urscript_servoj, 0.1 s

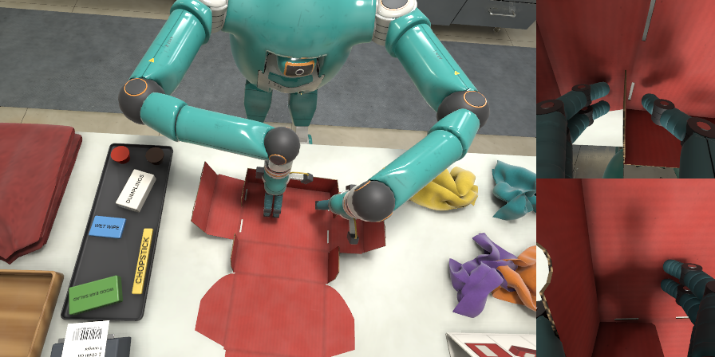R joints 110 47 -70 100 -93 92 -100, 504 -47 17, 3 1 -100, 100 -5 3, 80, tips 0 -49 145, 12 48 146, -12 47 146. L joints 115 48 -77 75 -72 100 -37, 536 114 38, -31 0 -95, 0 -100 -1, 34, tips 0 26 145, 12 -25 146, -12 -25 147. Torso joints 350. Base. Camera 807 -104 742, -44 6 -90, -2 100 7
servoj([1.9153, 0.8184, -1.2137, 1.7441, -1.6190, 1.5980, -1.7496]) # right
rq_move(94) # right
set_thumb([0.000, -0.049, 0.145]) # right
set_index([0.012, 0.048, 0.146]) # right
set_middle([-0.012, 0.047, 0.146]) # right
servoj([2.0109, 0.8366, -1.3383, 1.3021, -1.2615, 1.7422, -0.6374]) # left
rq_move(186) # left
set_thumb([0.000, 0.026, 0.145]) # left
set_index([0.012, -0.025, 0.146]) # left
set_middle([-0.012, -0.025, 0.147]) # left
set_torso([0.350])
set_base([0.000, 0.000, 0.0000])

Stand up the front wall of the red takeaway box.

servoj([1.9049, 0.8146, -1.2174, 1.7265, -1.6142, 1.5920, -1.7674]) # right
rq_move(91) # right
set_thumb([0.000, -0.049, 0.146]) # right
set_index([0.012, 0.047, 0.146]) # right
set_middle([-0.012, 0.052, 0.147]) # right
servoj([2.0398, 0.7925, -1.3380, 1.1877, -1.2727, 1.7711, -0.6971]) # left
set_base([0.000, 0.000, 0.0001])
